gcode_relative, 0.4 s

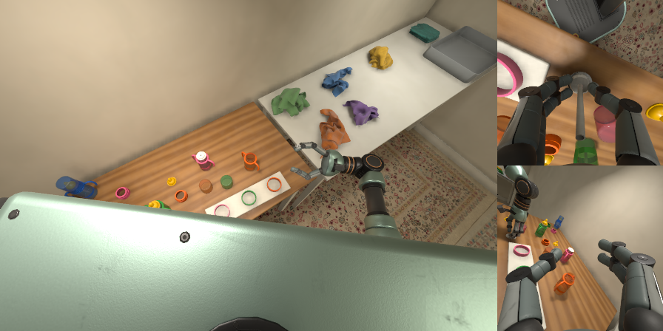R 422 -119 297, 1 100 0, 78 -1 63, 54, tips 0 -36 146, 12 35 147, -12 35 147. L 160 217 37, 0 0 -100, -86 50 0, 22, tips 0 20 146, 12 -19 147, -12 -19 147. Base. Camera 111 7 874, 42 5 -91, 12 -99 0

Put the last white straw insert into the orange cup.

T1 G91 G1 X0.0 Y0.0 Z0.0 A0.0 B0.0 C0.0 S54.1
T2 G91 G1 X-0.1 Y0.5 Z-2.0 A0.1 B-0.5 C0.0 S3.3
T2 M100 (thumb) 0.0 -7.8 -0.5
T2 M100 (index) 0.0 7.5 -0.4
T2 M100 (middle) 0.0 7.5 -0.4
